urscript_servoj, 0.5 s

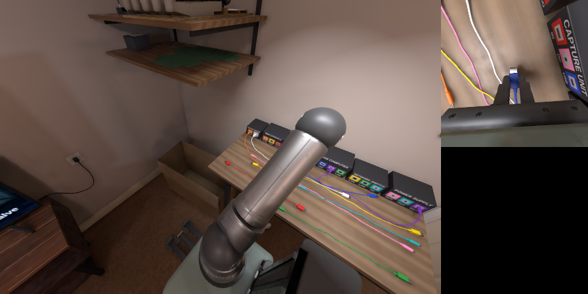R joints 106 43 12 88 2 47 -79, 3 -591 46, 16 -6 -98, -32 -95 0, 15. Torso joints 529. Base. Camera -18 85 684, 44 -56 -70, -79 -61 0
servoj([1.8414, 0.7576, 0.2139, 1.5378, 0.0317, 0.8193, -1.3812])
rq_move(221)
set_torso([0.529])
set_base([0.000, 0.000, 0.0000])

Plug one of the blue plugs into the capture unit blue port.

servoj([1.6590, 0.6885, 0.0163, 1.5691, 0.1460, 0.7441, -0.7718])
rq_move(255)
